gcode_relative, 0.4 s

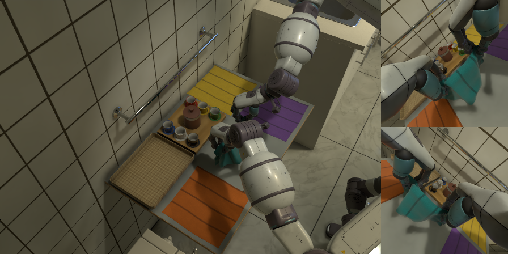R 665 41 150, 0 0 -100, 100 4 0, 0, tips 22 50 152, 30 69 154, 6 69 154. L 704 190 132, 0 1 -100, -86 50 0, 0, tips 22 -50 152, 30 -71 154, 6 -70 154. Base. Camera 507 987 1278, 24 -58 -78, -94 -35 -2

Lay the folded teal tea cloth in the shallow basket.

T1 G91 G1 X2.1 Y4.0 Z0.8
T2 G91 G1 X2.1 Y4.7 Z1.4
